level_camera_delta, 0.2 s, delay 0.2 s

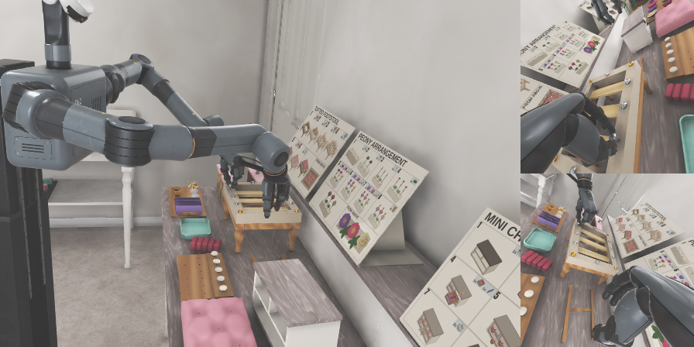R 70 506 1216, 0 100 0, 30 0 95, 42, tips 17 17 124, 26 76 124, 6 76 125, -13 40 66. L -56 584 1618, 8 100 5, -79 4 61, 1, tips 17 -34 123, 25 -59 125, 6 -45 63, -14 -43 56. Base. Camera 759, 3 32 95, 100 -8 0

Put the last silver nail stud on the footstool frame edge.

R500500500500500500501t500500500i500500500m500499500r500501499 L500504500500500500499t503490497i499510496m500500500r500500500 B500500500
